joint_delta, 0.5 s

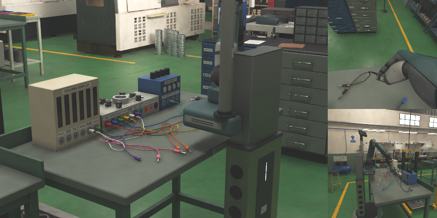R joints 63 18 106 27 65, 348 -493 232, 57 9 -82, -38 -85 -36, 0, tips 15 42 124, 17 52 126, 7 45 63. Torso joints 665. Base. Camera -1111 1775 767, 62 -73 -28, -76 -65 0

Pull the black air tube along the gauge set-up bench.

R573539605309385500t502516493i503483493m500500501 B500500500
